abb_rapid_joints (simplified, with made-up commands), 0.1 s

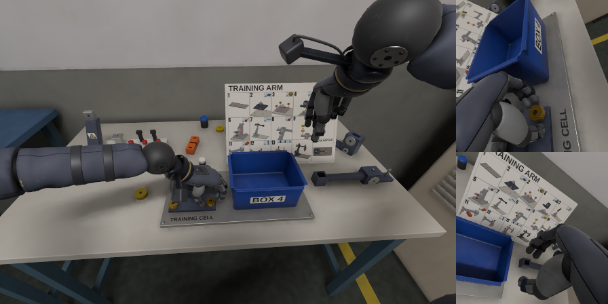R joints 132 65 -97 127 85 -101 83, 431 -280 291, 0 0 -100, 90 -43 0, 38, tips 15 20 124, 23 73 125, 6 73 125, -10 40 66, -21 39 59. L joints 96 24 -108 100 95 -37 -4, 480 -47 44, 0 0 -100, -21 98 0, 36, tips 15 -21 125, 24 -72 126, 7 -72 126, -10 -40 64, -21 -39 58. Torso joints 559. Base. Head -13 40. Camera 133 -19 520, 74 -18 -64, -23 -97 0
T_ROB_R: MoveAbsJ [131.8,64.6,-96.9,127.3,85.5,-101.2,82.5], v10, fine, tool0;
T_ROB_R: g_MoveTo 38.1;
T_ROB_R: Set_thumb [14.7,20.2,124.4];
T_ROB_R: Set_index [23.5,73.5,125.0];
T_ROB_R: Set_middle [6.5,73.1,125.2];
T_ROB_R: Set_ring [-9.7,40.4,65.9];
T_ROB_R: Set_little [-21.0,39.4,59.5];
T_ROB_L: MoveAbsJ [95.6,24.0,-107.6,100.5,95.2,-37.0,-4.2], v10, fine, tool0;
T_ROB_L: g_MoveTo 35.7;
T_ROB_L: Set_thumb [15.2,-21.3,124.6];
T_ROB_L: Set_index [24.3,-72.3,125.5];
T_ROB_L: Set_middle [6.7,-71.7,125.6];
T_ROB_L: Set_ring [-9.9,-40.5,64.4];
T_ROB_L: Set_little [-21.4,-39.4,57.6];
Set_torso [558.8];
Set_base [0.0,0.0,0.0];
Set_head [-13.2,40.1];

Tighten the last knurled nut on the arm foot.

T_ROB_R: MoveAbsJ [131.9,64.5,-96.9,127.3,85.5,-101.2,82.6], v10, fine, tool0;
T_ROB_R: g_MoveTo 38.4;
T_ROB_R: Set_thumb [14.6,19.6,124.2];
T_ROB_R: Set_index [23.5,73.6,125.0];
T_ROB_R: Set_middle [6.5,73.2,125.2];
T_ROB_R: Set_ring [-9.8,39.9,66.3];
T_ROB_R: Set_little [-21.5,39.5,58.9];
T_ROB_L: MoveAbsJ [96.2,24.5,-108.0,105.9,75.5,-38.8,25.9], v300, fine, tool0;
T_ROB_L: Set_thumb [15.3,-21.6,124.6];
T_ROB_L: Set_index [24.3,-73.0,125.5];
T_ROB_L: Set_middle [6.7,-71.7,125.5];
T_ROB_L: Set_ring [-10.0,-40.6,64.9];
T_ROB_L: Set_little [-21.5,-39.2,59.2];
Set_base [-0.1,0.0,0.0];
